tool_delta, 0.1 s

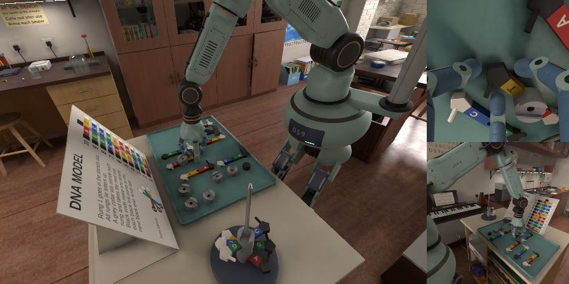R -94 498 593, -4 100 -2, -72 -4 -69, 39, tips 0 -28 147, 24 14 147, -24 14 146. Base. Camera 520, -3 60 80, 100 5 0

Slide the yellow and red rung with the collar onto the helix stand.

R500500503500500500499t500500500i499500500m500500500
